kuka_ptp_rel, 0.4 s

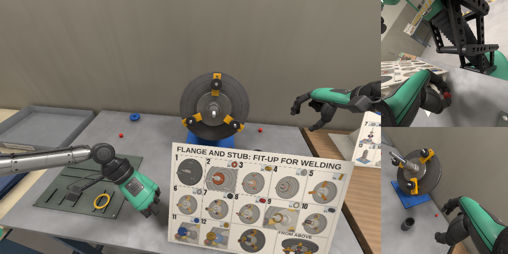R joints 56 70 -49 106 79 -51 2, 538 -267 248, 18 10 -98, 86 48 21, 53, tips 14 13 125, 24 80 126, 6 81 126, -10 40 66, -21 39 60. L joints 56 75 -85 122 104 -56 -91, 282 178 49, 14 -7 -99, 51 86 1, 10, tips 15 -31 124, 23 -55 125, 7 -58 125, -10 -40 62, -21 -39 56. Torso joints 365. Base. Head 9 40. Camera 95 13 564, 74 12 -66, 16 -99 0

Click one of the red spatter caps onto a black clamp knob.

R: PTP_REL {A1 -0.07, A2 0.07, A3 0.00, A4 0.01, A5 0.06, A6 0.09, A7 -0.06}
R: GRIP(53.1)
L: PTP_REL {A1 1.76, A2 3.55, A3 5.38, A4 -7.25, A5 12.03, A6 1.74, A7 -22.07}
L: GRIP(0.0)
L: SET_thumb({thumb_x 0.2, thumb_y -2.4, thumb_z -1.3})
L: SET_middle({middle_x -0.9, middle_y 1.4, middle_z -1.0})
L: SET_ring({ring_x 0.1, ring_y 0.0, ring_z -2.3})
L: SET_little({little_x -0.7, little_y -0.7, little_z -2.6})
